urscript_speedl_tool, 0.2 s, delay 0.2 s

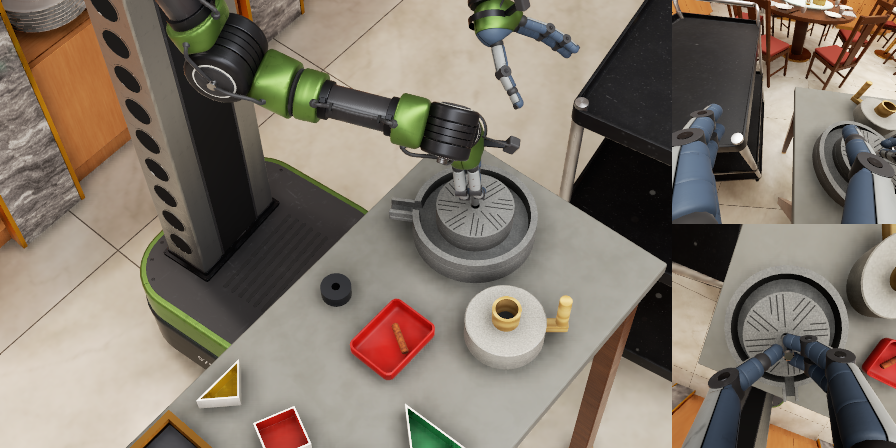R 131 1491 1076, 16 99 -3, -19 0 -98, 1, tips 0 -9 145, 12 8 146, -12 11 146. L 251 1414 1242, 64 52 -57, -65 -3 -76, 126, tips 0 75 145, 12 -74 147, -12 -74 147. Base. Camera 1624, -5 83 56, 100 6 0

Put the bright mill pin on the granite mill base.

speedl(in_tool([0.001, -0.005, 0.007, 0.00, 0.00, 0.00]), a=5) # right
rq_move(255) # right
set_thumb([0.000, 0.000, 0.000]) # right
set_index([0.000, 0.000, 0.000]) # right
set_middle([0.000, 0.000, 0.000]) # right
speedl(in_tool([0.000, 0.000, 0.000, 0.00, 0.00, 0.00]), a=5) # left
rq_move(0) # left
set_thumb([0.000, 0.000, 0.000]) # left
set_index([0.000, 0.000, 0.000]) # left
set_middle([0.000, 0.000, 0.000]) # left
set_base([0.000, 0.000, 0.00])
